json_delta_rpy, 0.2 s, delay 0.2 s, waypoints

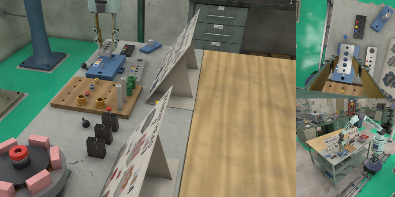R 839 -383 957, 3 0 -100, 6 -100 1, 55. Base. Camera -358 -855 1515, 81 18 -56, 23 -97 2

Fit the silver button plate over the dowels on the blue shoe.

{"arm": {"position": {"x": -44.7, "y": -10.8, "z": -10.0}, "rotation": {"roll": 0.3, "pitch": 1.5, "yaw": -2.3}, "grip": 0.25}, "base": {"forward": -0.4, "left": -0.1, "turn_left": 0.0}}
